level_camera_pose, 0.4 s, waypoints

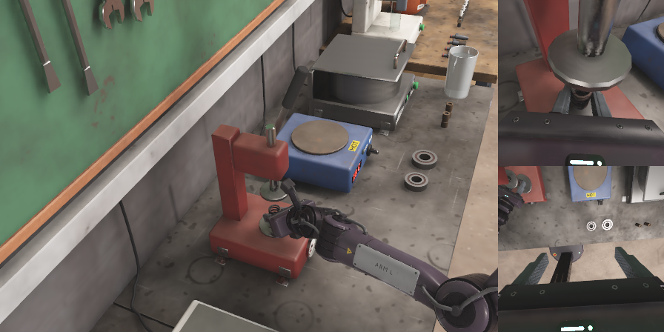R 308 430 1101, 0 100 0, 44 0 90, 110. L -7 894 929, -44 54 72, 85 1 52, 30. Camera 1000, -5 62 78, 100 8 0
R577608525500600500544500590110 L498724482456554572585501552030

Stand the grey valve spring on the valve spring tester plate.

L498724482456554572585501552064
